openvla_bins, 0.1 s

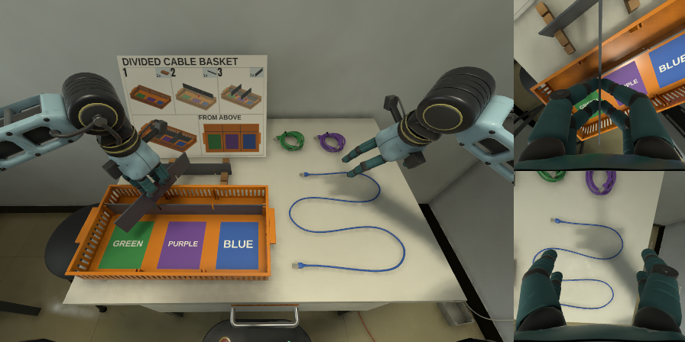R 277 -24 516, 4 33 94, 98 -18 3, 112, tips 19 -66 131, 19 66 131, -19 66 131, -19 -66 131. L -230 32 501, 1 58 82, 86 41 -30, 0, tips 19 7 130, 19 -5 131, -19 -5 131, -19 7 131. Base. Head 0 52. Camera 1319, 0 -62 -79

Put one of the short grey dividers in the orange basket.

128 128 128 128 128 128 255 128 128 128 128 128 128 128 128 128 128 128 128 124 136 123 129 114 110 0 128 128 128 128 128 128 128 128 128 128 128 128 128 128 128 128 128
